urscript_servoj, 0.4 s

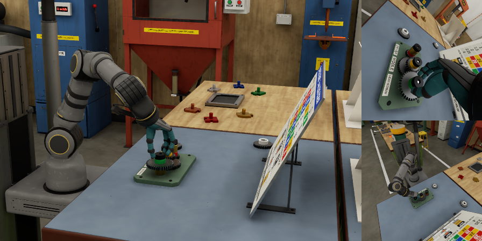R joints -11 17 -56 89 49 91 -106, 423 -138 73, 0 -2 -100, 53 85 -2, 32, tips 13 17 104, 20 62 105, 5 62 105. Torso joints 358. Base. Camera 818 -1370 558, -25 92 -29, 96 27 1
servoj([-0.1867, 0.2894, -0.9787, 1.5499, 0.8481, 1.5903, -1.8581])
rq_move(153)
set_thumb([0.013, 0.017, 0.104])
set_index([0.020, 0.062, 0.105])
set_middle([0.005, 0.062, 0.105])
set_torso([0.358])
set_base([0.000, 0.000, 0.0000])

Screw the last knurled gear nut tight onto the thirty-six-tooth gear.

servoj([0.0260, 0.5330, -0.8259, 1.2430, 0.8492, 1.9805, -2.2996])
rq_move(215)
set_thumb([0.015, 0.037, 0.099])
set_index([0.020, 0.053, 0.103])
set_middle([0.005, 0.053, 0.102])
set_base([0.000, 0.000, 0.0001])
